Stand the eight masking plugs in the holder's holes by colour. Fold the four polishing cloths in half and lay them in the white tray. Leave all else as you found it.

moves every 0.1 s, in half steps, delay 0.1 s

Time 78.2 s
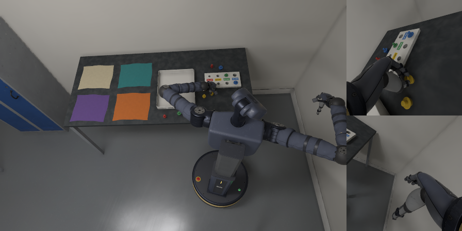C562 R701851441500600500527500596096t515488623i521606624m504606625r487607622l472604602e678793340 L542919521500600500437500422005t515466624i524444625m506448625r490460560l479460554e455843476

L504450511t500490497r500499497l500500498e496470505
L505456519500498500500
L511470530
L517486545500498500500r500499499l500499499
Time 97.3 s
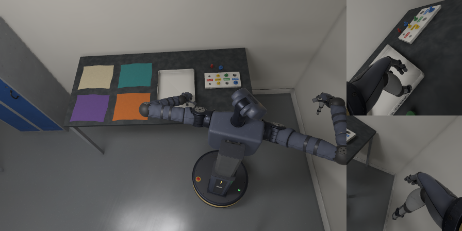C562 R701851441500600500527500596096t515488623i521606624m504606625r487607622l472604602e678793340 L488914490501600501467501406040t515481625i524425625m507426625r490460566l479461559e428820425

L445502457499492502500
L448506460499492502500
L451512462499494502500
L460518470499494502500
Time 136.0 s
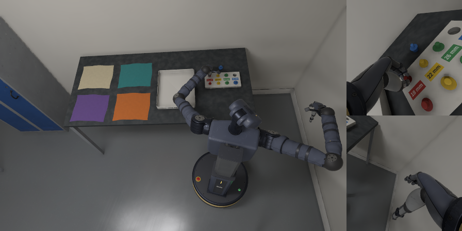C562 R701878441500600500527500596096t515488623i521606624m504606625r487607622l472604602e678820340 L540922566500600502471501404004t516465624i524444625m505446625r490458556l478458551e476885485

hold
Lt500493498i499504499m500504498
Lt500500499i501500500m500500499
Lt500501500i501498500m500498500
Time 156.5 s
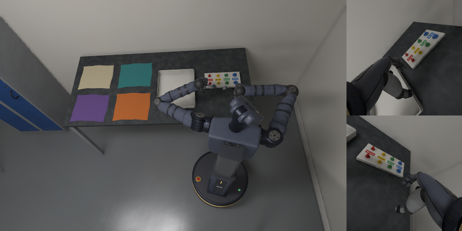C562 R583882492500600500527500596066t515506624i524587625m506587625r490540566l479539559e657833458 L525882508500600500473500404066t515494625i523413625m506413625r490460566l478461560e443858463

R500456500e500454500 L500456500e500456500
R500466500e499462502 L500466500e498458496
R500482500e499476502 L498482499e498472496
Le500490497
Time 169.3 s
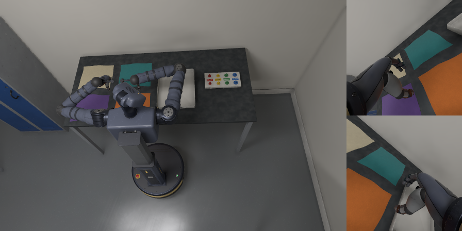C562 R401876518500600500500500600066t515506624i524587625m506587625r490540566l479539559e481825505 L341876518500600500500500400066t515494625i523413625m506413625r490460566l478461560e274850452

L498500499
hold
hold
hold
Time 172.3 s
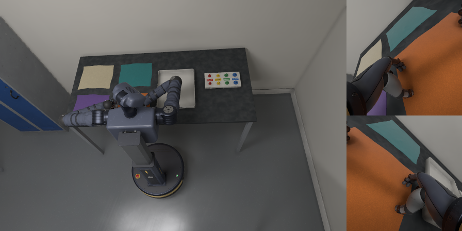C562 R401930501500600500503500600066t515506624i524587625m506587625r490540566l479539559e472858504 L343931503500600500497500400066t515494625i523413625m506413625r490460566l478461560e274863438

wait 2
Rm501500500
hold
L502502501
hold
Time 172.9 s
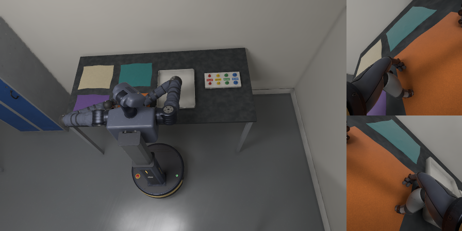C562 R401931501500600500503500600066t515506624i524587625m507587625r490540566l479539559e472858504 L344931503500600500497500400065t515494625i523413625m506413625r490460566l478461560e275863438

Lm500499501
hold
hold
hold
Lm500498500
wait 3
R500502500 Lm500498501
R500504500 L500504500
Lm500497501
hold
Rm499500501
hold
Rt500504500i500496500m500496500 Lt500496500i500504500m500503500
Rt500512500i500488500m500488500 Lt500488500i500512500m500512500
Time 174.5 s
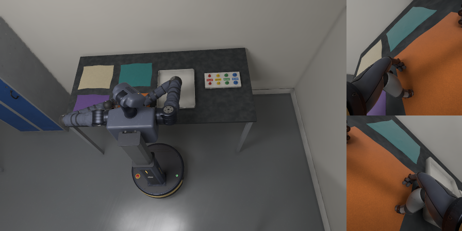C562 R401931501500600500503500600066t515506624i524587625m506587625r490540566l479539559e472858504 L344931503500600501497501400066t515494624i523413625m506413625r490460566l478461560e275863438

Rt500512500i500488500
Rt500512500i500488500m500499500 L501506498t500489500i500512500m500505500
Rt500510500i500495500m500504500 Lt500490500i500505500m500496500
Rt500509500i500495500 Lt500491500i500506500
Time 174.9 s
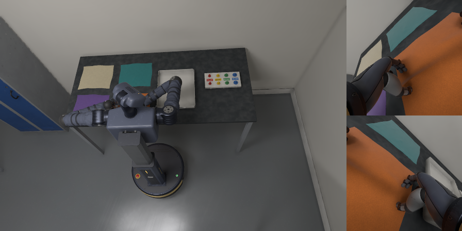C562 R401931501500600500503500600046t515517625i524572625m506583625r490540566l479539559e472858504 L344931503500600501497501400047t515484625i524424626m506418626r490460566l478461560e275863439

Rt500502500i500499500m500495500 Lt500500499i500503499m500502499
Rt500506498i500496499m500491499r500501498l500500498 Lt501496499i500506499m500508499r500500499l501500499
Rt501509498i499495499m500489499r500500497l501500497 Lt501492498i500509499m500510499r500500497l501500497
Rm500491499r500500497
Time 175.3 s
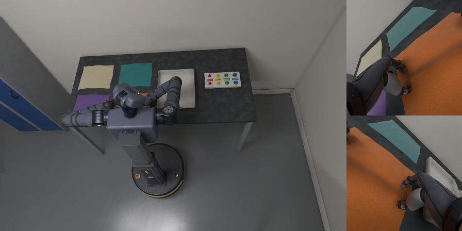C562 R401931501500600500503500600039t515521624i524569625m506580625r490540565l478539558e472858504 L344931503500600501497501400044t515482624i524425625m506422625r490460566l479461559e275863439

Rt500506499i500497499m500493499r500500497l501501497 Lt501492499m500504500r500500497l501500497
Rt500504500i500497500m500493500r500500497 Lt500495500i499508499m500504500r500500497l501499497
Rt500503500i500497500r500500497l500500498 Lt500496500i499509499
Rt500503499i500497500m500495499r500500497l500500498 Lt500496499m500503499r500500497l500500498
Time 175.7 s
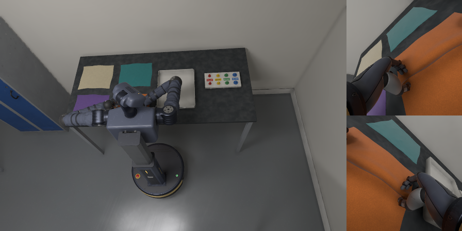C562 R401931502500600500503500600026t516529623i523564624m506575625r490540561l479540555e472858504 L344931504500600501497501400028t516472623i524429626m506429624r490460561l479460555e275863439

Rt500504499i500497500m500493499l500500498 Lt500496499i499509498m500503499r500499497l500500498
Rt500502500r500501497l500501498 Lm500503500l500500498
Rm500496500l500501498 Lt500499500i500508499r500499497l500499498
Rt500499501
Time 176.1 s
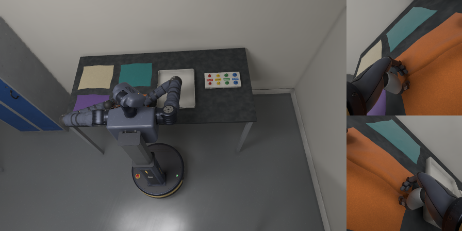C562 R401931501500600500503500600019t516532623i523562625m506569624r490541558l479541552e472858504 L344931504500600501497501400021t516468622i523433625m506432624r490459559l479460553e275863439

Rt499498501r499502500l500500501 Lt500502501r500499499l500499499
Rt499497501i500498500r499501502 Lt499503501l500499501
Rm500500501r500500503l500499503 Li500504500m500499501r500499502l500500502
Rr500499503l501499503 Lt500502501r500500503l501501503
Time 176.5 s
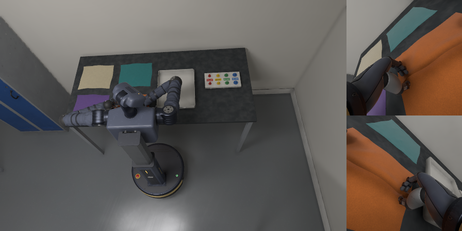C562 R401931502500600500503500600020t515530624i523562625m506568624r490542559l478541553e472858504 L344931504500600501497501400022t515471623i524434626m506432624r490458558l478459553e275863439

Rr500499503l501499503 Lr500501504l501501503
Rr500500503 L501506496m500501500
Rl500500502 Li500505499r500501503l500500502
Rt500503499i500497499m500498499r500500501l500500501 Lt500495499i499507498m500503499r500500501
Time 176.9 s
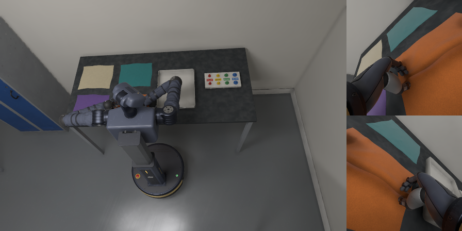C562 R401931501500600500503500600020t515530624i523562625m506568625r490541562l479540556e472858504 L344931504500600501497501400024t515472624i524434626m506432625r490459561l479460555e275863439

Rt501507498i500495499m500496499r500500498l500501498 Lt500491498i499509498m500505499r500499498l500500499
Rr500500497 Lr500500497l500500498
Lr500500497
Rt500503500i500498500m500497500r500500497l500501498 Lt500497499i499506498m500502499r499500497l501499498
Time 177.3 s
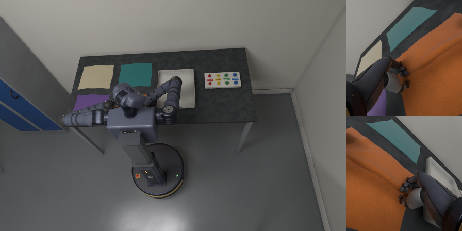C562 R401931501500600500503500600011t516536622i523558624m506566624r490541561l478541555e472858504 L344931504500600501497501400011t515464622i524439625m506437624r490459560l479460555e275863439

Ri500497500l500501498 Li499506499l501499498
Rm500497499r500501497l500501498 Lt500498500m500502500r500499498l500499498
Rt500502500i499497499m500496499l500501498 Lr500499498l500499498
Rt500503499i499496499 Lt500498500i499505499
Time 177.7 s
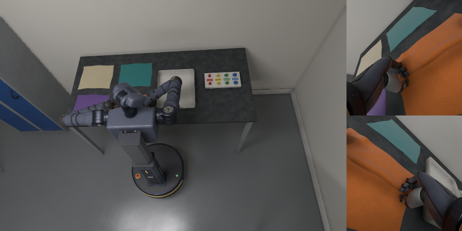C562 R401931501500600500503500600007t516538622i523556624m506563624r490542557l478542552e472858504 L344931504500600501497501400007t516462622i523441625m506439624r490458557l478458552e275863439

Rr500501499 Lt500497500i499506499m500502500r500499499
Rt500506498i499495499m500496499l501499500 Lt501493498i499508498m500504499
Rt501514495i499491497m499492497 Lt502485494i498513495m500508497
Rt502517493i498490496m499491496 Lt502483493i498514495m499509497
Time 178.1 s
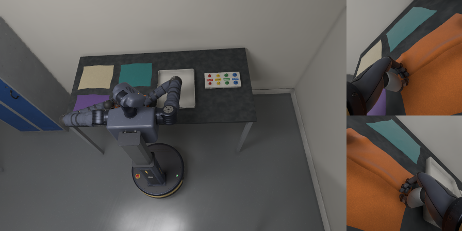C562 R401931501500600500503500600003t516540622i523555625m506560623r490543556l478541552e472858504 L344931503500600500497500400000t516456621i523446624m506443623r490457556l478458551e275863439

Rt502517493i498489496m499492497
hold
Ri498489496l500501499 Lt502488495i498511496m500505498
Rt502516494i498488496m500495499 Li498512496
hold
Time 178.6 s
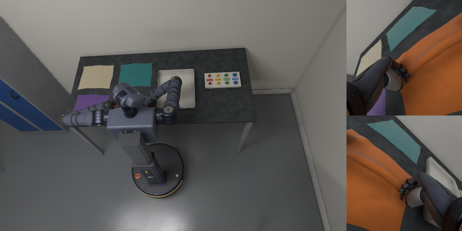C562 R401931501500600500503500600000t516542622i523554625m505555622r490543556l478542551e472858504 L343931503500600500497500400000t516453620i524447625m506447622r490457556l478458551e275863439

R503502500t502517493i498487495m500495498 L503502497t502487494i497512495m500505498
R503500500t502518493m500494498 L503500497m500506498
R503496500i496487495 L501496498
R503492503t502518492i496487495m500494497 L500490500t502486494i497512495
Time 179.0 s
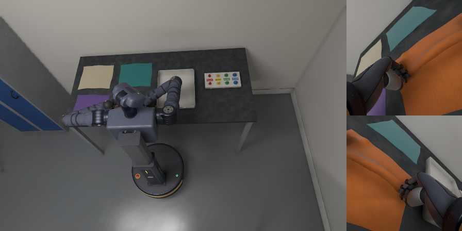C562 R401930501500600500503500600000t516542622i524553625m506554623r490543556l478542551e472858504 L344931503500600500497500400000t516453620i523448625m506448622r490457556l478458551e275863439

R502488504t502519492m500493497 L502486501
R500486503i497486495 L502484501i497512495
R500484500 L500484500t499505504i500503501m500500503r500502510l500503508
R500482500m499492496e496484505 L500482500i500504500
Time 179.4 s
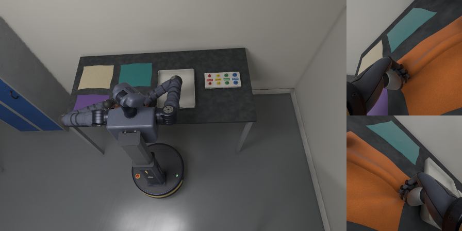C562 R401927501500600500503500600000t516542623i524551626m506554623r490543556l478542551e473856504 L344927503500600500497500400000t515455623i524448626m506448625r490459561l478460555e274862439

R499480502t502520491i496486494 L499480502t499503503i500502500m500502502
R499478502 L499478502t500494498i498505498m500503498r500500501
R500476503 L500476503t501488496i498506498m500505497r500500498l501499498
R500476503i495488495m500492497 L502476504t502485494i498507497m500506496r500500497
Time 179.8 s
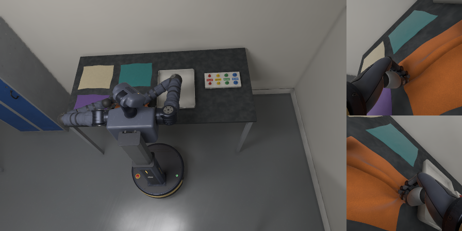C562 R401922502500600500503500600000t515542623i526550625m505554623r490543556l478542551e473853505 L344922504500600500497500400000t515456624i524449626m506449625r490460564l479461558e273860439

R500480503 L500480503t502480491i497511495m499509495r500500497l501499497
R502486501 L500486500t502483493i497509496m499508496r500500497l500500498
R502494501t503521490 L500494500t502480491i496511495m499510495r500500497l500500498
Ri495488495m500492496 Lt503479490m500510495r500500497l500500498
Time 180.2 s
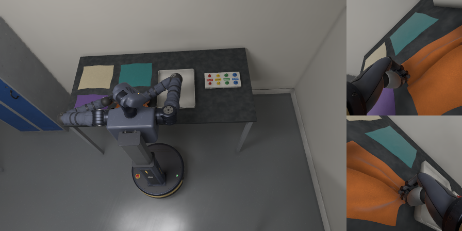C562 R401919502500600500503500600000t515542623i525550625m505553623r490543556l478542551e473851505 L344919504500600500497500400000t515453623i524450625m505450625r490460561l479460555e273859439

Lt503480491r500500497l501499498
R500500500i496487494 Lt502482492i496510496m500509496r500499497l500499498
Rt504521491 Lt502485493i497509496m499508496l500499498
L500500500t501487494i497508496m498507496r499499499
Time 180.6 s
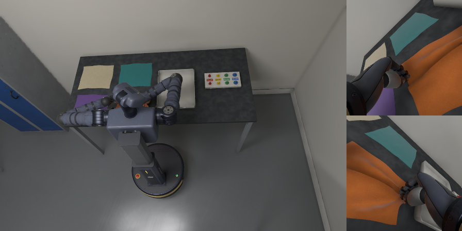C562 R401919502500600500503500600000t515542623i524550626m505553623r490543556l478542551e473851505 L344919504500600500497500400000t516454623i524449626m507449625r490459558l479459553e273859439

Lt501489496i498508497m498506497
Lt502483492i497510495m499508495l500500501
Rt503522490m500491496 Lt503479490i496513495m499510494r500499500l500499500
Lt502482492i496511496m499509495r500499499
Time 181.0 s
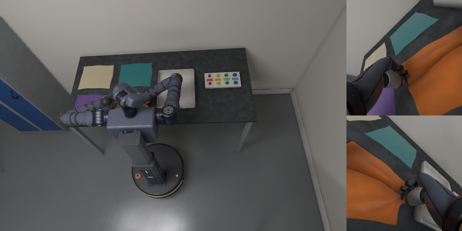C562 R401919502500600500503500600000t515542623i524549625m505553624r490543556l478542551e473851505 L344920504500600500497500400000t515453623i525449625m506450624r490458558l478459553e273859439

Lt502480491i496512495m499510495
Lt503482491m501509495r500499499l500500499
Lt503485493i497510495m501507496
Lt503485493
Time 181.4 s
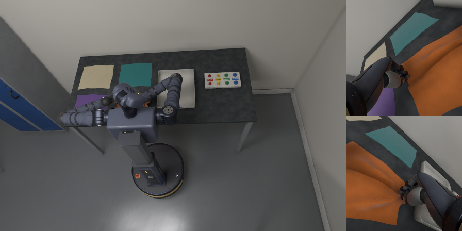C562 R401919502500600500503500600000t515542623i524549625m505553624r490543556l478542551e473851505 L344919504500600500497500400000t515452623i524450625m505451624r490457557l478458552e273859439

Lt502484493m500508496
Lt503481491i496512495m500509495
hold
Lt502484492i497512495m499509495
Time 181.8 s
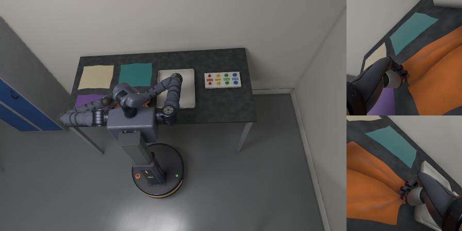C562 R401919502500600500503500600000t515542623i524549625m505553624r490543556l478542551e473851505 L344919504500600500497500400000t515452623i523447626m506450625r490457557l478458551e273859439

Lt502486493i498512495m499507496l501500500
Lt502485493i498513495m499508496
Lt503482491i497514494m500509495
Li497513494
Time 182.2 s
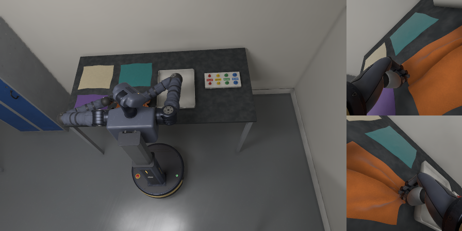C562 R401919502500600500503500600000t515542623i524549625m505553624r490543556l478542551e473851505 L344920504500600500497500400000t515451622i524450626m505451624r490457557l478458551e273859439

Lt503483492i496511495
Lt503482491
Lt503482491i495510496m501509495
Lt503481491i496512495r500500499
R501504498 L501504498t503486493i497509496m500506496r500501500
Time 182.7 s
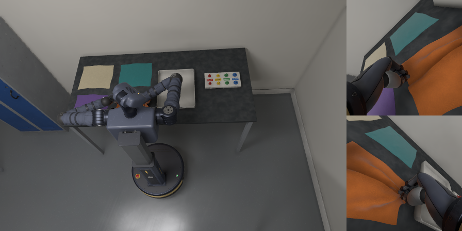C562 R401919502500600500503500600000t515542623i524549625m505553624r490543556l478542551e473851505 L344920504500600500497500400000t515451622i524449626m506451624r490457557l478458551e273859439

R500510497 L503510497t500501499i500498500m499496499r500500503l500500502
R500516497 L504518495t499518502i500489500m500486501r500502505l500502504
R501522496 L504522495t500519502i500490499m500488501r500503506l501502507
R503524497 L504522495t499521503i500489500m500487502r500502506l501502506e502504501
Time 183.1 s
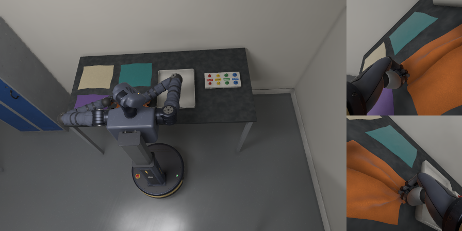C562 R401922502500600500503500600000t515542623i524549625m505553624r490543556l478542551e473854505 L344922503500600500497500400000t516458623i524442626m506443624r490459560l478459554e274861439

R501522498 L504522495i500492500m500492501r500500505
R500518497 L503520497i500495500r500500502
R500518497 L501518498t500502500r500500501
R500516500 L500514500
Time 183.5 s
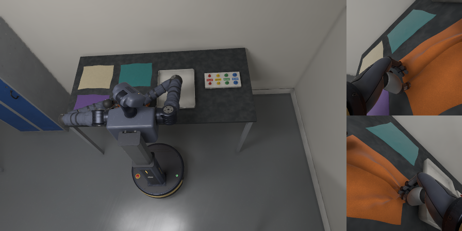C562 R401927501500600500503500600000t515542623i524549625m505553624r490543556l478542551e473856504 L345927503500600500497500400025t515473624i524433626m506433626r490460565l479461559e274862439

R500514500e494502501 L500514500
R501512498 L500512500
R501510498 L501510498
R501508498 L501508498
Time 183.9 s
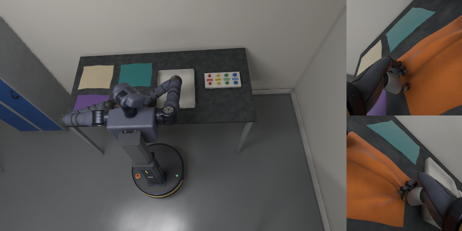C562 R401929501500600500503500600000t515542623i524549625m505553624r490543556l478542551e472857504 L345930503500600500497500400026t515473624i524433625m506433626r490460566l479461559e275863439

R503508500 L500506500
hold
R503508500
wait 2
Rt503521491i496489495m500492496 Lt499506500i500495500m500495500
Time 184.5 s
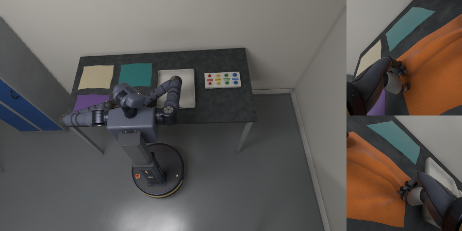C562 R401930501499600500503500600000t515542623i524549625m505553624r490543556l478542551e472857504 L345931503500600500497500400025t515473624i524433625m506433625r490460566l479461559e275864439

Rt502507497i499501500m501503500r500499502l501499502 Lt499516500i500485500m500485499
Rt500482502i501522503m501521502r500499503l501497504 Lt500527499i499474499m500473499
Rt500467502i502536501m500527502r500498508l500498505 Lt500529498i499472498m499472498
R503508503t501463501i500536500m500525501r500499505l500499504 Lt501523497i499477497m499478497
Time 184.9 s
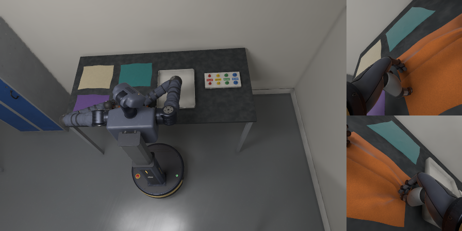C562 R401930501500600500503500600024t515529625i525565627m506571626r490541560l479540554e472857504 L345931502500600500497500400073t515497624i523409625m506410624r490460566l479461559e275864439

Rt500478499i497526496m500518499l500499502 Lt500503500i500496500
Rt500492499i496519496m500508500r500500502l500500502 L502502501t500493501i501506501m500496499
Ri499504499m500505500l500500502 Lt500490502i501509502m501508503
Ri501497501m500501500r500500502l500500502 Lm501511503
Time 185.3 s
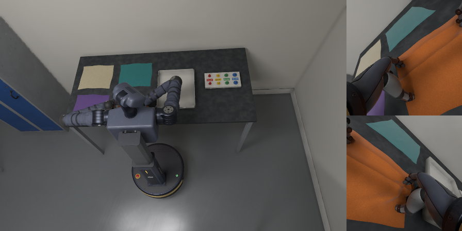C562 R401931501500600500503500600068t515507624i522592623m506587625r490541564l478539558e472857504 L345931503500600500497500400082t515500624i524406625m506400623r490460566l479461559e275864439

Rr500500502 Lt500488501i500508501r500500499l500500499
Rm500499500l500500501 Lt501479500i499512501m500512501r500500497l500500497
Lt501475498i499513500m500513500
Lt501483498r500500497
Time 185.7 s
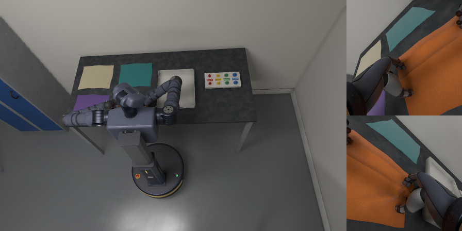C562 R401931501500600500503500600065t515507624i524587625m506587625r490541566l478539559e472857504 L345931503500600500497500400046t516478624i523419626m506414625r490460563l479461557e275864439

Li500508499m500510499r500500497l501499498
Li500508499m500507499l501499498
Lt499520502i501491500m500495501r500500502l500500503
Lt499522502i501485500m500489501l500500503
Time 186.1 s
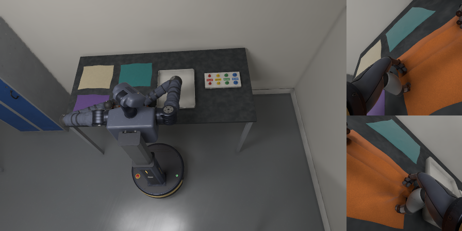C562 R401931501500600500503500600065t515507624i524587625m506587625r490541566l478539559e472857504 L345931503500600500497500400042t516478624i523422625m506420625r490460561l479460556e275864439

Lt499519501i501482500r500500503
Lt500514499i500490499m500492500r500500502l500500502
Lt500510499i499500500m500493500r500500502
Lt500507499i500504500m500493500
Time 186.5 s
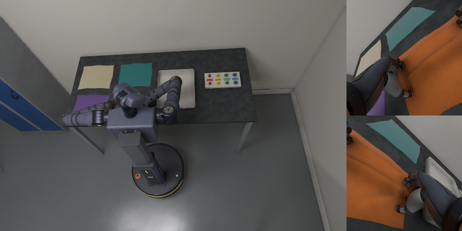C562 R401931501500600500503500600065t515507624i524587625m506587625r490541566l478539559e472857504 L345931502500600500497500400074t515498624i524406625m506413625r490460565l479460559e275864439

Lt500500499m500493500
Lt500497500i500502500m500493501
Lr500500501
Lt500498501
L500502503
hold
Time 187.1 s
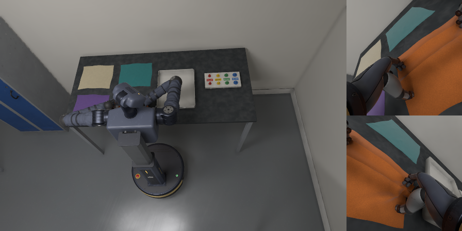C562 R401930501500600500503500600065t515507624i524587625m506587625r490541566l478539559e472857504 L345931502500600500497500400072t515497625i524409625m506410625r490460566l479460560e275864439

R502498501 L499498504m499494501
R500492503 L501492506
R499484504 L501486506
R499478504500498500500 L502478504500498500500m500503500
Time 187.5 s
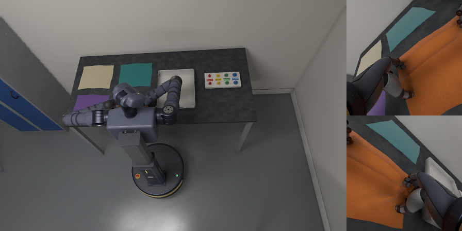C562 R401929502500600500503500600065t515507624i524587625m506587625r490541566l478539559e472856504 L345929503500600500497500400075t515497625i524409625m506404626r490460566l479460560e275863439

R500476503 L502476501m501505499
R500482503500498500500 L502482501
R502490504 L500490503
R502496501 Lm500501500
